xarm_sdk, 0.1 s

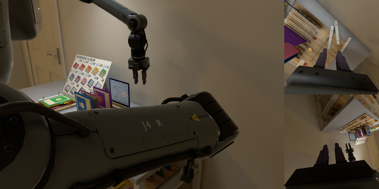R 425 -204 246, 37 79 -50, -91 43 0, 23. L 493 375 226, 10 14 -98, 81 -59 0, 32. Base. Camera 131 -673 555, 31 89 -34, 94 -34 -1
right.set_servo_cartesian([425.1, -203.7, 245.6, 179.9, 60.1, -115.2])
right.set_gripper_position(211)
left.set_servo_cartesian([493.2, 374.7, 226.4, 179.9, -10.0, 54.0])
left.set_gripper_position(291)
base.move(0.0, 0.0, 0.0)

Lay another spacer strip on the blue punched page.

right.set_servo_cartesian([424.9, -204.0, 245.8, 179.9, 60.1, -115.2])
left.set_servo_cartesian([493.6, 376.3, 210.9, 180.2, -9.1, 54.0])
base.move(0.0, -0.1, 0.0)
